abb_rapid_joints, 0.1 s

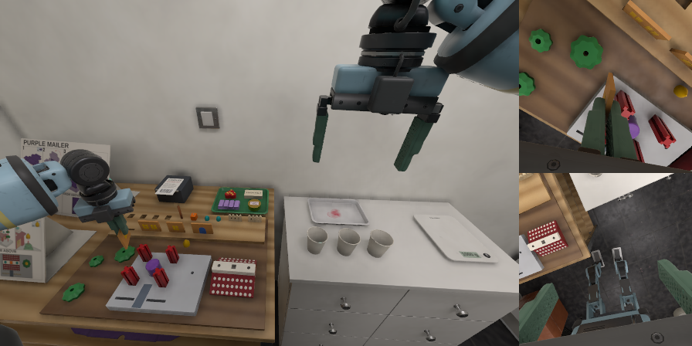R joints 127 18 -72 85 -69 115 -105, 426 -73 441, 0 0 -100, 0 -100 0, 110. L joints 90 78 -76 102 87 -89 56, 421 478 147, 0 0 -100, 54 -84 0, 4. Torso joints 486. Base. Camera 142 19 580, 82 18 -54, 21 -98 0
T_ROB_R: MoveAbsJ [127.0,18.3,-72.0,85.1,-69.2,115.2,-105.0], vmax, fine, tool0;
T_ROB_R: g_MoveTo 110.0;
T_ROB_L: MoveAbsJ [90.1,78.0,-76.5,101.6,86.6,-89.4,55.8], vmax, fine, tool0;
T_ROB_L: g_MoveTo 3.8;
Set_torso [486.1];
Set_base [0.0,0.0,0.0];

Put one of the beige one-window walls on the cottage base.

T_ROB_L: MoveAbsJ [89.8,79.2,-76.0,106.9,86.9,-89.8,51.0], vmax, fine, tool0;
T_ROB_L: g_MoveTo 0.2;
Set_base [-0.1,0.1,0.0];
